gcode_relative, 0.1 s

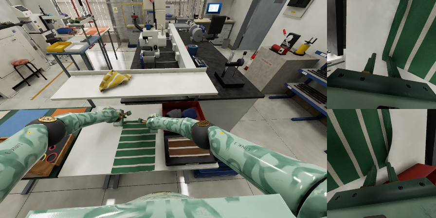R 550 41 26, 47 6 -88, 88 -2 47, 28. L 610 261 26, 46 -8 -88, -89 -2 -46, 31. Base. Head -3 48. Camera 112 -4 687, 67 -3 -74, -5 -100 0

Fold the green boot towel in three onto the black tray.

T1 G91 G1 X1.2 Y0.0 Z0.2
